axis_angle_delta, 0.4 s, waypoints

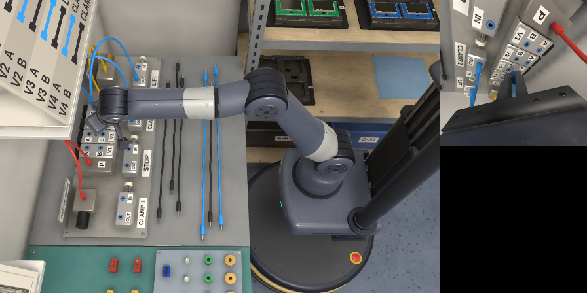R 705 -52 108, 33 -33 -88, 71 70 1, 11. Base. Camera 426 545 1073, -4 -48 -88, -100 1 4

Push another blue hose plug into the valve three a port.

position: 4.5 -3.7 -2.0; rotation: -0.63 -0.69 0.36 14.2; gripper: 0.0
base: 0.0 0.0 0.0
